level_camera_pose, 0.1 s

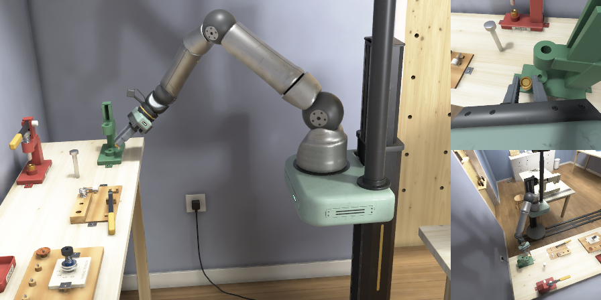R -380 718 1866, -73 64 -22, -30 -1 95, 23. Base. Camera 794, -1 38 93, 100 4 0
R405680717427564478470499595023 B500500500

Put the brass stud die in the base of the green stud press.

R400681722426564482475499597013
